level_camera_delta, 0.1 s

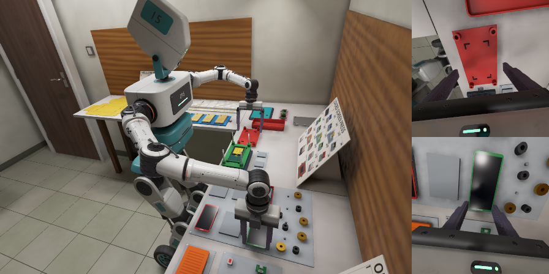R 104 693 474, 0 100 0, 94 0 -35, 65. L 199 655 1180, -8 97 -24, 94 0 -33, 122. Base. Camera 1516, -5 50 86, 100 9 0

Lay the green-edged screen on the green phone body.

R500493501500500500486 B500500500
